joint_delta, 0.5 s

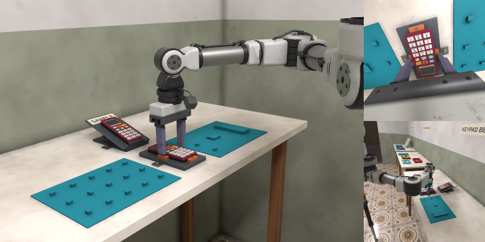R joints 52 92 -91 112 91 -89 -119, 699 34 37, 0 0 -100, 0 100 0, 65. Torso joints 597. Base. Camera 75 740 386, 61 -74 -29, -77 -64 -1

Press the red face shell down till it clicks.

R514551566520572462512540 T501
